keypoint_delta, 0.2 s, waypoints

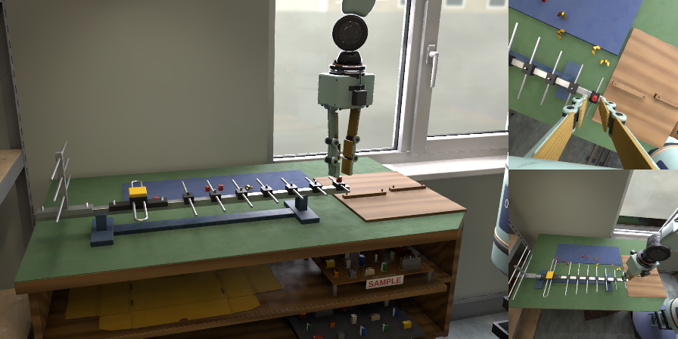R 229 368 1233, -1 100 0, 86 0 52, 32. Base. Camera 1293, 0 29 96, 100 0 0

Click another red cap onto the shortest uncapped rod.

R421491534507501493496500507
